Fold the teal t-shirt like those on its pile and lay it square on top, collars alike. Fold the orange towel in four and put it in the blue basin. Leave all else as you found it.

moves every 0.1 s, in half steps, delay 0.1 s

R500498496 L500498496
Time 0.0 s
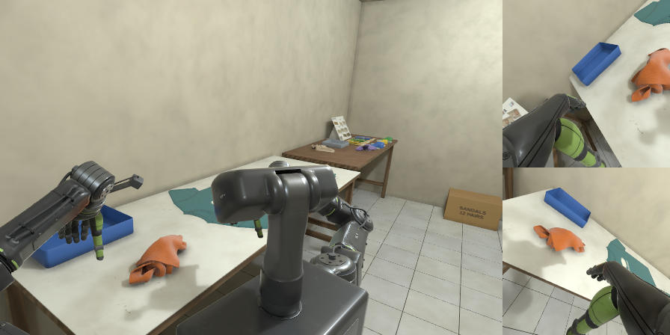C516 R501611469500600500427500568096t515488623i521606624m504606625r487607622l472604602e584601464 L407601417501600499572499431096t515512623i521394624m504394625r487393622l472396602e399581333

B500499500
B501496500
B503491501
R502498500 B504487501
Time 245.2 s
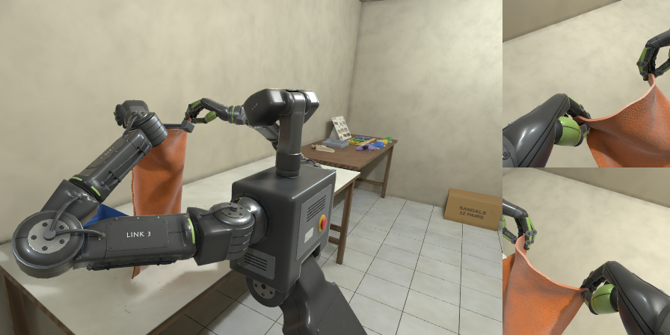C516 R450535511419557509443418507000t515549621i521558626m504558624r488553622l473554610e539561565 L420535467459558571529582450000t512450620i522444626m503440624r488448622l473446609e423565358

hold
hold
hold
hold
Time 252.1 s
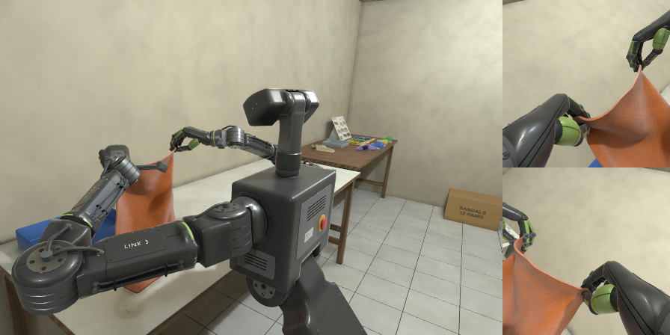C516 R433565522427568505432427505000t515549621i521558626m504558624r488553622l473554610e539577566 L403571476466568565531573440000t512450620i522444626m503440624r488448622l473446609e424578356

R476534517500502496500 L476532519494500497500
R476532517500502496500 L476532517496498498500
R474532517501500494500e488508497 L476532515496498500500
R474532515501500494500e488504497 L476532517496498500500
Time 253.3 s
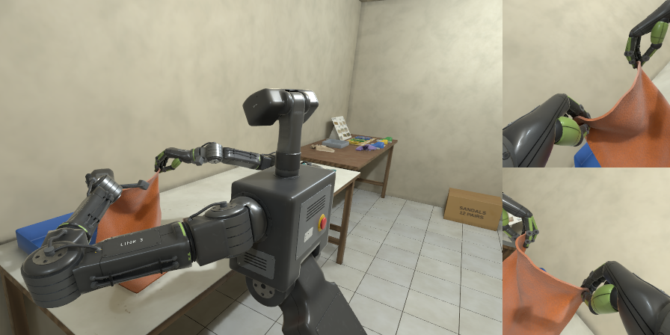C516 R416588533435576506424435507000t515549621i521558626m504558625r488553622l473554610e532585564 L386594487469576557537565434000t512449620i522444626m503440624r488448622l473446609e419585367

R476536515501502494500 L476534517494500499500
R476534515498500496500 L476534517494500497500
R476534517498500496500 L476532515496498498500
R478534516500502496500 L478534516496498498500
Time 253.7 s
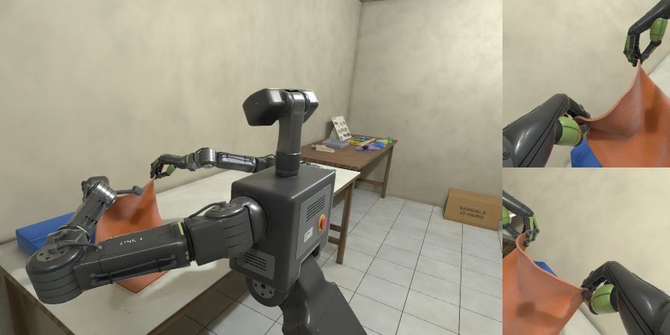C516 R411596537438579506422438508000t515549621i521558626m504558625r488553622l473554610e529587563 L380602491470578554538562431000t512449620i522443626m503440624r488448622l473446609e417587372

R480530514500502496500 L480530516496498498500
R483526512500502496500 L482526514496498498500
R487518509 L489518509
R493512507500500498500 L493512505
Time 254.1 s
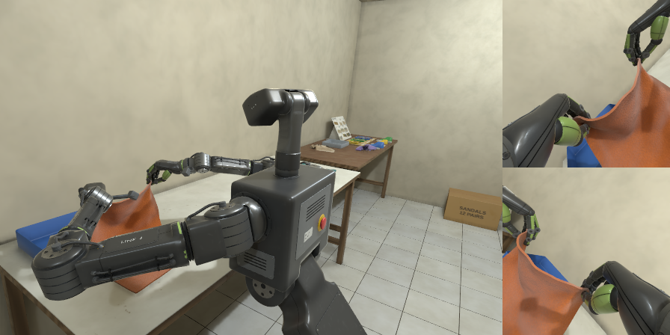C516 R406603540441581507420441509000t515549621i521558626m504558625r488553622l473554610e526589561 L376609494471581552540559430000t512449620i522443626m503440624r488448622l473446609e416589377

L498504502
hold
L502498500498500500500
L502498500
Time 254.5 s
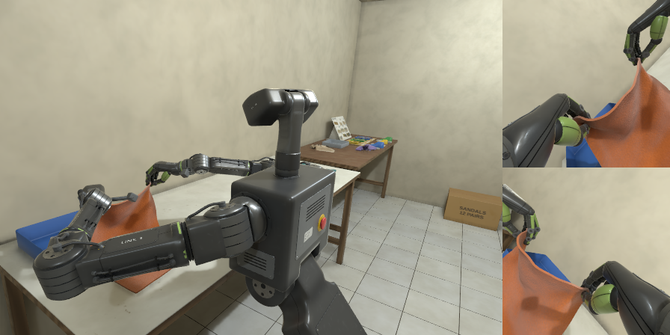C516 R405604541442581507420441509000t515549621i521558626m504558625r488553622l473554610e525590561 L375611495471581552540559430000t512449620i522443626m503440624r488448622l473446609e416590378

hold
hold
hold
hold
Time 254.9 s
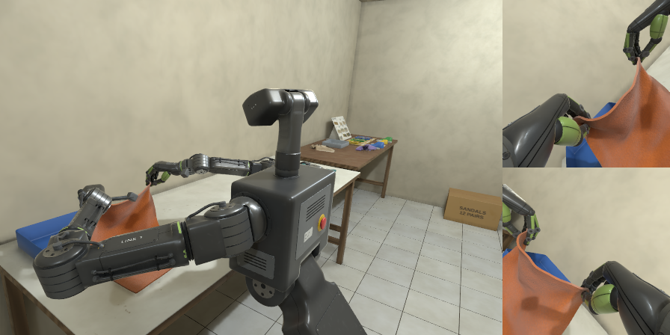C516 R405604541442581507420441509000t515549621i521558626m504558625r488553622l473554610e525590561 L375611495471581551540559430000t512449620i522443626m503440624r488448622l473446609e416590378

hold
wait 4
R496496500 L500496498
R490492501 L496494498
R484488502500498500500 L492492497502498500500
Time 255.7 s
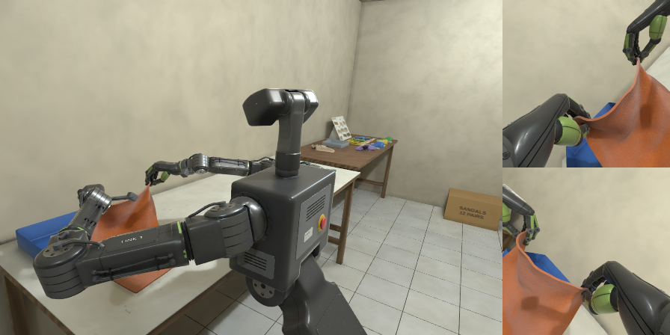C516 R404604541442581507420441509000t515549621i521558626m504558625r488553622l473554610e524590561 L374610495471581551540559430000t512449620i522443626m503440624r488448622l473446609e416590378

R477486506 L490492499
R473488505500498502500e475486491 L488492499500498502500
R472488503500496502500e475482491 L486492498500496502500
R473490505 L484494496
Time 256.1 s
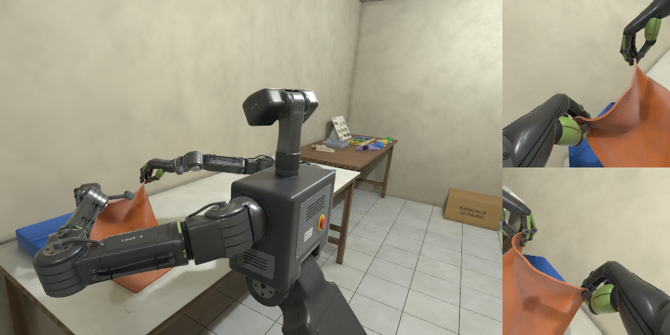C516 R399602542441581506420441507000t515549621i521558626m504558625r488553622l473554610e520587560 L371609494470581551541559431000t512449620i522443626m503440624r488448622l473446609e416589379

R475492503500498502500 L486496496502498500500
R475494503500496502500 L486496496502496502500
R477496504 L486496498
R481498504 L486498498500498500500e497490506
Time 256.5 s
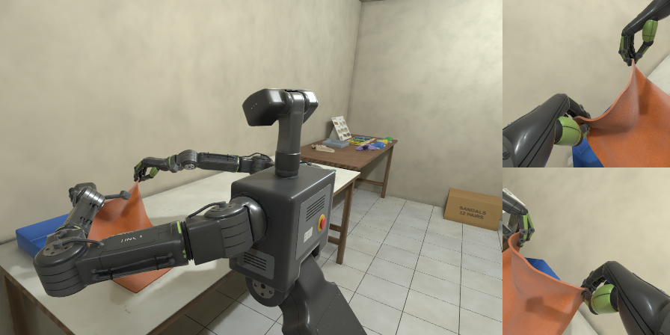C516 R392601542441580504420440505000t515549621i521558626m504558625r488553622l473554610e515585558 L368609494468580551543560433000t512449620i522443626m503440624r488448622l473446609e415589379

R482504502500498500500 L488502499500498500500
R484512502 L488508499498498500500
R486520500500498500500 L490516501498498500500
R490524503 L490516501
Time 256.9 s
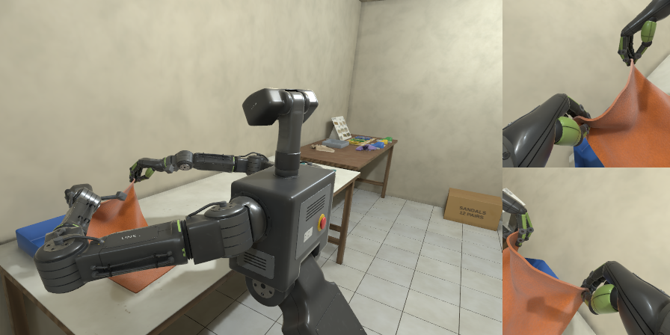C516 R388603543441580503420441504000t515549621i521558626m504558625r488553622l473554610e511584555 L364611494468580550544559433000t512449620i522443626m503440624r488448622l473446609e415588380

R492524501500498500500 L492516499498498500500
R494520499 L496512500
R498512500 L498508500
hold
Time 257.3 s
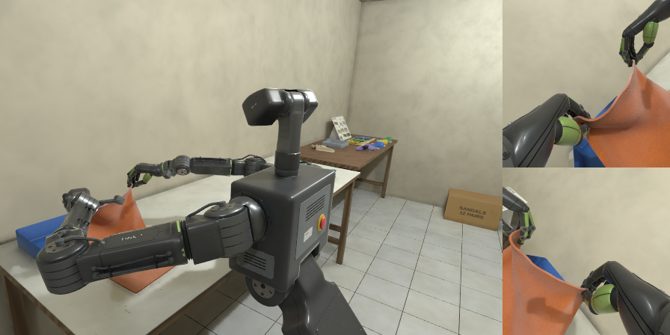C516 R385609543441581502420441503000t515549621i521558626m504558625r488553622l473554610e509586554 L362615494467581549544559433000t512449620i522443626m503440624r488448622l473446609e415590382

R502500498500500498500
R502498498 L504498500
hold
hold
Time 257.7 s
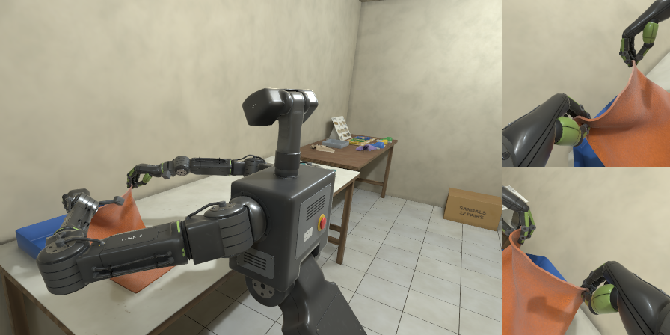C516 R385609543442581502419441503000t515549621i521558626m504558625r488553622l473554610e509586553 L362615494467581549544559433000t512449620i522443626m503440624r488448622l473446609e415590382

hold
hold
hold
hold
R510496497 L508496497
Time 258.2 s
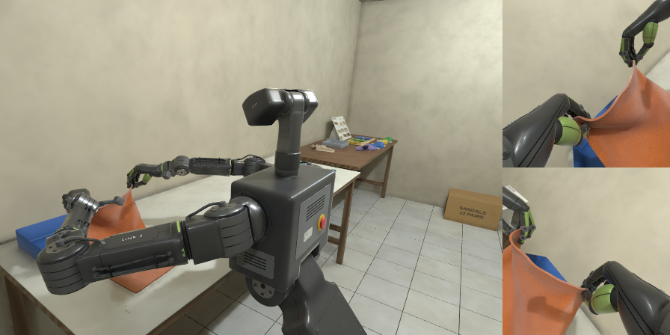C516 R385609543442581503419441503000t515549621i521558626m504558625r488553622l473554610e509586553 L362615494467581549544559433000t512449620i522443626m503440624r488448622l473446609e415590382

R517496494 L513496493
R525496489 L521496490
R534496486 L525496489
R540496482 L532496487498498498500
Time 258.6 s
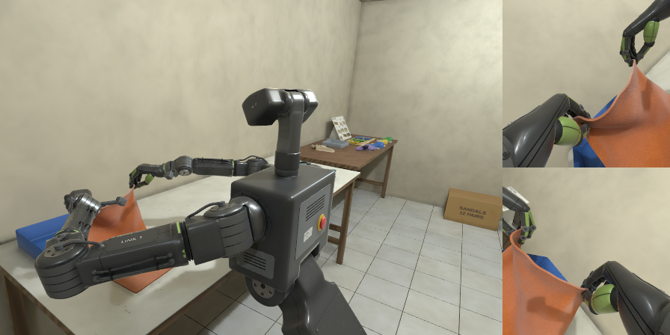C516 R389608542441581503419441503000t515549621i521558626m504558625r488553622l473554610e511587555 L365615492467581549544559433000t512449620i522443626m503440624r488448622l473446609e416591380

R542496481500498498500 L536496484
R543498479e529500515 L536496484
R543498479 L534498482
R543498479498500498500 L536500482498500500500
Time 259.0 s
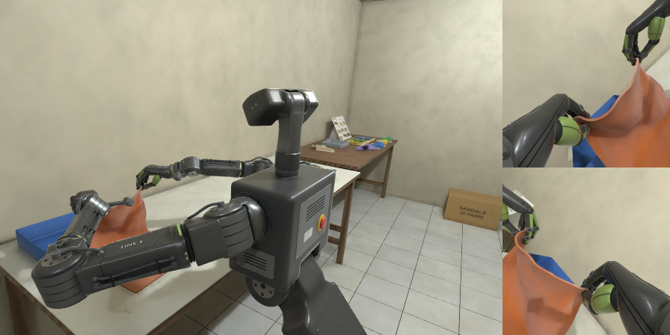C516 R398608537442581503419442503000t515549621i521558626m504558625r488553622l473554610e518589558 L372614489468581548546558433000t512449620i522443626m503440624r488448622l473446609e417592375

R543498479 L538498482
R543502477500498498500 L538500482
R543504477 L538502482
R543506477500500498500 L538504482498500498500
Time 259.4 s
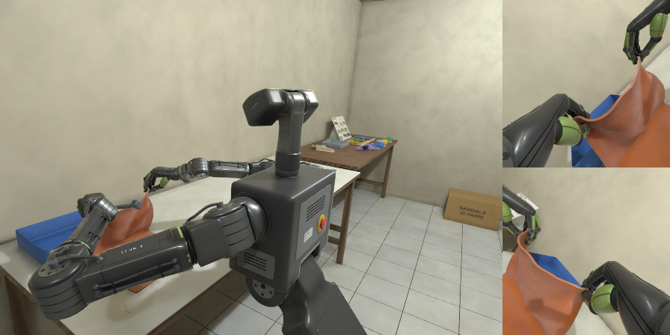C516 R407608533443582502418443502000t515549621i521558626m504558625r488553622l473554610e524591561 L379615484467582548546558432000t512449620i522443626m503440624r488448622l473446609e419593370

R543508477 L538504480e508496479
R543510479 L536508480e508494479
R541510478 L536510482498500500500e508498481
R539512478500500498500 L536510484e510508483
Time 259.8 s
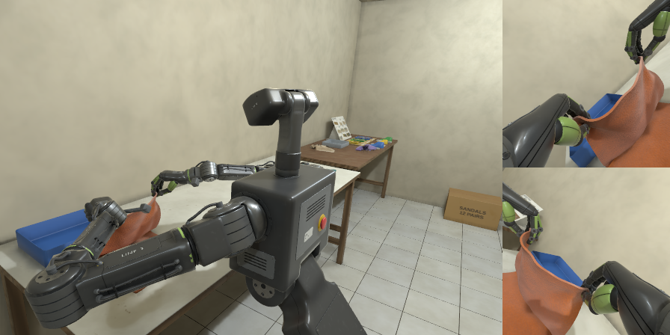C516 R416610528443582502418443503000t515549621i521558626m504558625r488553622l473554610e530594562 L387617480468582547546557432000t512449620i522443626m503440624r488448622l473446609e421593365

R537512478 L534510484e510506483
R536518480498500498500 L532514481498500500500e510504483
R536522482 L532518483
R536524482500500498500 L532520485
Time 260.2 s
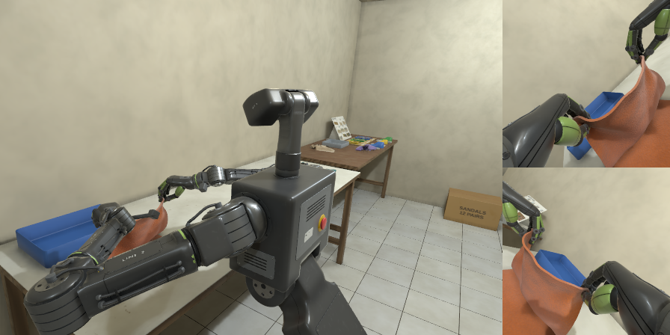C516 R424614523444583502417444503000t515549621i521558626m504558625r488553622l473554610e535597563 L394620476468583546547556431000t512449620i522443626m503440624r488448622l473446609e424594361

R534528482 L530524485498500498500
R532532481500498498500e520512500 L528526485
R532534483 L528528485
R530532483500500498500 L526528487
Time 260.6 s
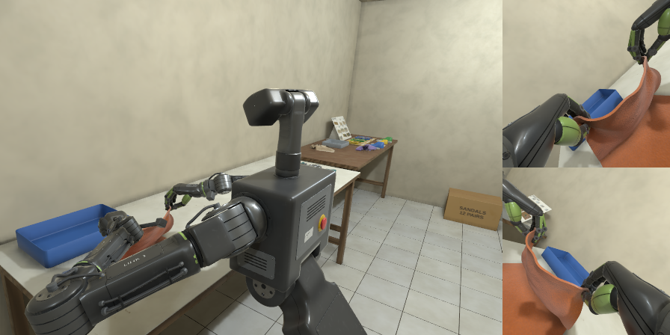C516 R431621519445583502417445502000t515549621i521558626m504558625r488553622l473554610e540601562 L401625473469584546547555431000t512449620i522443626m503440624r488448622l473446609e426596357

R528532485 L525528489498500500500
R526534487500500498500 L523530488
R526536487 L521532488
R526538487500500498500 L521532488498500500500
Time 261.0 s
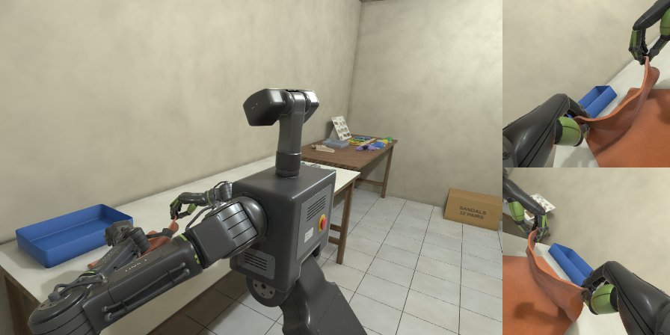C516 R437628516446584502416446503000t515549621i521558626m504558625r488553622l473554610e544605561 L406632470469584545547554431000t512449620i522443626m503440624r488448622l473446609e428599355

R523538488 L519532490
R519536490 L517530492
R515532492500500498500 L515526494
R511524493 L511520495498500498500
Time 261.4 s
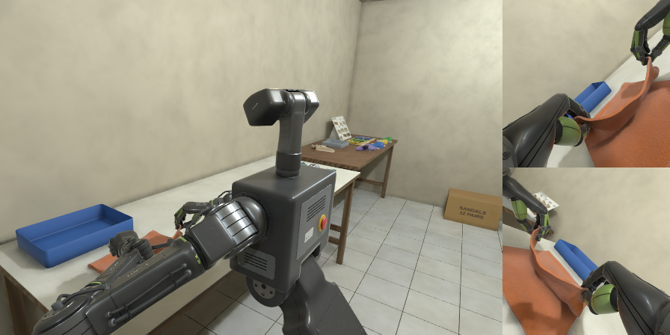C516 R441637514447584502416447503000t515549621i521558626m504558625r488553622l473554610e548610560 L409639468469584544547554430000t512449620i522443626m503440624r488448622l473446609e431602353

R509516495 L508514497
hold
L502500498
hold
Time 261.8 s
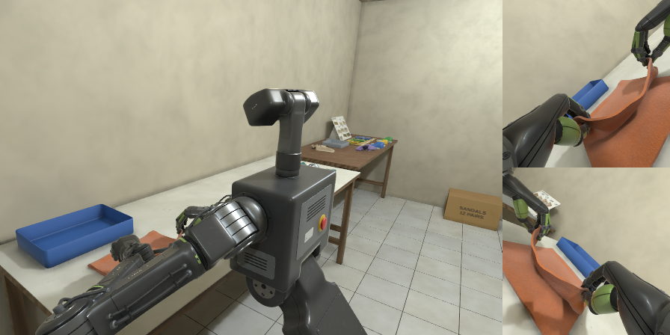C516 R442640513447585502415447503000t515549621i521558626m504558625r488553622l473554610e549612559 L410642468470585544548553430000t512449620i522443626m503440624r488448622l473446609e432604353

R502498500
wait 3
R504500498 L504500498
R509504495 L509504495502502502500
R513510493 L511508493
R515512492500502502500e510506497 L513510491
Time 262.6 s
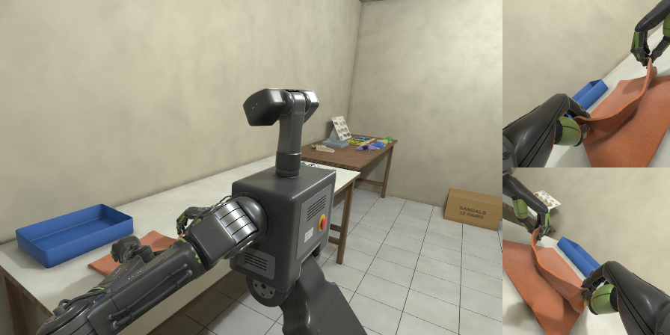C516 R443641512447585502415447503000t515549621i521558626m504558625r488553622l473554610e551613558 L411643467470584545547554430000t512449620i522443626m503440624r488448622l473446609e433604352

R517516492 L515512490
R519520492500502502500 L515516490
R519522492500502502500 L515516490502500502500
R517520492500502502500 L515518490502502502500
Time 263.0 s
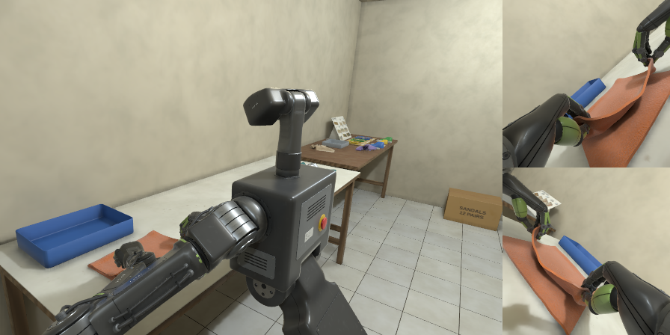C516 R446645511446584503416446504000t515549621i521558626m504558625r488553622l473554610e553615557 L414647465470584545547554430000t512449620i522443626m503440624r488448622l473446609e434605351

R517520492500502504500 L513518489504502502500
R515522492502502504500 L513518491504502502500
R515522494502502502500 L513516493
R513518493500502502500 L511514495502502502500
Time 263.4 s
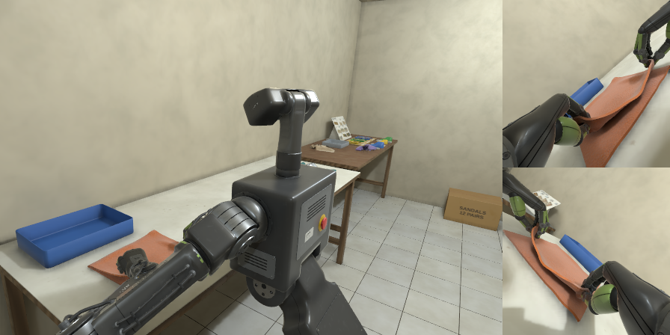C516 R450650509444583504418444506000t515549621i521558626m504558625r488553622l473554610e557620554 L417651463469583547545556431000t512449620i522443626m503440624r488448622l473446609e437607349

R509514495 L507510495e502500496
R504510496500500502500 L504508496
R504504500
hold
